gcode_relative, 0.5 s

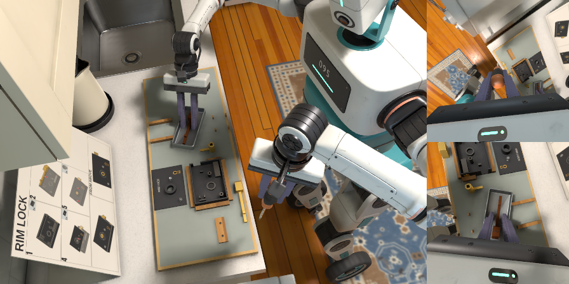R 467 -195 949, 21 34 -92, 85 -53 0, 24. L 383 222 1165, 12 -12 -99, 80 -57 17, 28. Base. Camera 565 574 1932, -12 -56 -82, -94 34 -9

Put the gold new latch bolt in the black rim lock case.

T1 G91 G1 X-0.5 Y2.7 Z19.5
T2 G91 G1 X0.0 Y0.0 Z0.0 A0.0 B0.0 C0.0 S0.0
